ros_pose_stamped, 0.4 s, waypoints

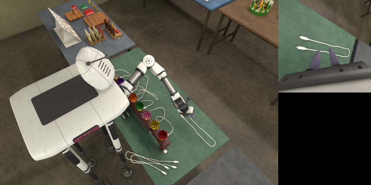R 708 -298 904, 39 -34 -86, 44 -75 49, 28. Base. Camera -5 -652 2248, 32 47 -82, 82 -58 -2
pose: {position: {x: 0.7080, y: -0.2978, z: 0.9042}, orientation: {x: 0.924, y: 0.275, z: 0.145, w: 0.225}}
gripper: {position: 0.0281}
base: {forward: 0.0000, left: 0.0000, turn_left: 0.000}

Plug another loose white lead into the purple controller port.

pose: {position: {x: 0.7065, y: -0.3036, z: 0.8855}, orientation: {x: 0.906, y: 0.398, z: 0.119, w: 0.082}}
base: {forward: 0.0000, left: 0.0002, turn_left: 0.000}
